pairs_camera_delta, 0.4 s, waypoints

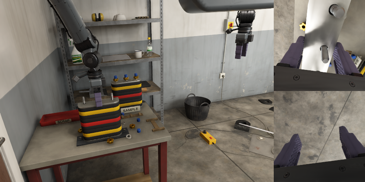R 591 -203 1072, 5 93 36, 70 -29 65, 76. L -187 51 918, 5 93 36, -25 -34 91, 58. Base. Camera 573, -5 -93 -36

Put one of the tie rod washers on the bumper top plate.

R: position x=+0 y=+0 z=+0 | L: position x=+0 y=+0 z=+0 rotation rx=+0.1 ry=+0.0 rz=-0.1 grip=+18
